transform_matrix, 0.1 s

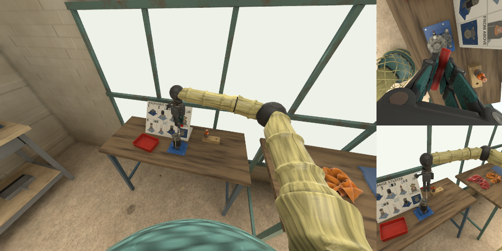R 808 -13 275, 0 0 -100, 61 -79 0, 14. Camera 135 -9 826, 76 -8 -64, -10 -99 0
matrix: 0.789 0.614 -0.005 0.808 0.614 -0.789 -0.001 -0.013 -0.004 -0.002 -1.000 0.275; gripper: 0.014

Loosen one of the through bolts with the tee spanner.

matrix: 0.964 0.264 0.000 0.808 0.264 -0.964 -0.001 -0.013 0.000 0.001 -1.000 0.274; gripper: 0.000
